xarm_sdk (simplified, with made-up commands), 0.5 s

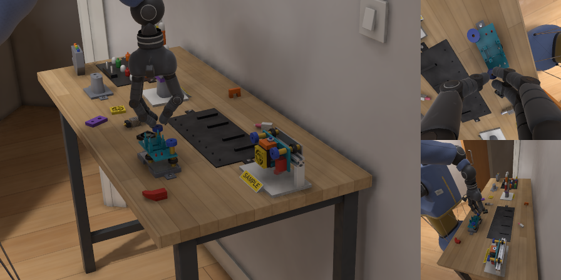R 620 -125 104, 1 0 -100, -96 27 0, 4, tips 0 -14 176, 15 12 178, -15 13 178. Base. Camera 450 -1667 759, 17 89 -42, 98 -21 -5
arm.set_servo_cartesian([619.8, -124.8, 103.8, -179.7, 0.3, -105.7])
arm.set_gripper_position(22)
arm.move_thumb(0.0, -13.9, 176.1)
arm.move_index(15.2, 12.4, 177.7)
arm.move_middle(-15.2, 12.5, 178.5)
base.move(0.0, 0.0, 0.0)

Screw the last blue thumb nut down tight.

arm.set_servo_cartesian([619.7, -122.8, 96.6, -179.7, 0.1, -76.5])
arm.set_gripper_position(23)
arm.move_thumb(0.0, -14.0, 176.1)
arm.move_index(15.2, 12.5, 177.7)
arm.move_middle(-15.2, 12.4, 178.4)
base.move(0.0, 0.2, 0.0)
